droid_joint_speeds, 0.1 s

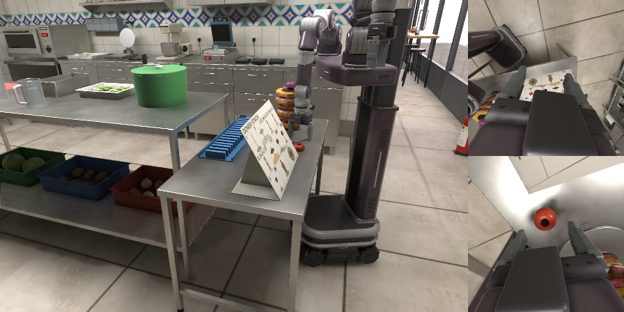R joints -55 63 25 87 3 5 0, 264 105 771, -1 0 -100, 79 -61 0, 85. L joints 77 1 1 128 0 45 58, 126 478 1167, 2 10 -100, 71 70 8, 77. Torso joints 796. Base. Camera 651 1520 1328, -4 -91 -41, -100 5 -3

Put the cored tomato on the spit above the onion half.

[-0.02, 0.17, -0.02, -0.15, -0.02, 0.01, 0.03, 0.09, 0.00, 0.00, 0.00, 0.00, 0.00, 0.01, 0.00, 0.18, -0.001, 0.000, 0.000, 0.00]
